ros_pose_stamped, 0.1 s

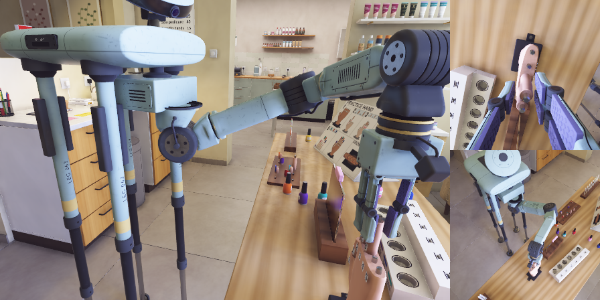R 728 -193 210, 0 0 -100, -92 -39 0, 28. Base. Camera 655 -613 451, -40 86 -33, 90 43 2
pose: {position: {x: 0.7281, y: -0.1932, z: 0.2100}, orientation: {x: 0.834, y: -0.552, z: 0.000, w: 0.002}}
gripper: {position: 0.0277}
base: {forward: 0.0000, left: 0.0000, turn_left: 0.000}

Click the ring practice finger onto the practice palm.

pose: {position: {x: 0.7280, y: -0.1939, z: 0.2299}, orientation: {x: 0.834, y: -0.552, z: -0.001, w: 0.002}}
